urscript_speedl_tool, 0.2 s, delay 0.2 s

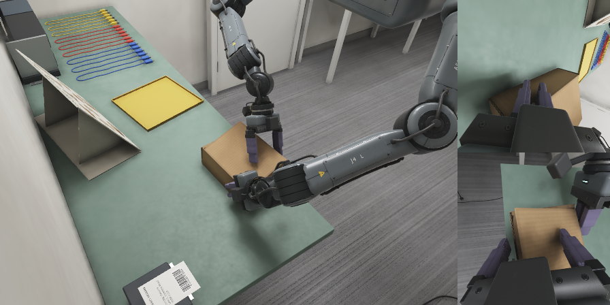R 133 697 700, 13 82 -56, -78 -26 -57, 94. L 33 746 606, -44 70 57, -29 -71 64, 16. Base. Camera 1622, 2 70 71, 100 -3 0

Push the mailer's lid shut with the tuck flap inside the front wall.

speedl(in_tool([-0.024, -0.024, 0.041, -0.03, 0.00, -0.02]), a=5) # right
rq_move(1) # right
speedl(in_tool([0.000, 0.000, 0.000, 0.00, 0.00, 0.00]), a=5) # left
rq_move(211) # left
set_base([0.000, 0.000, 0.00])
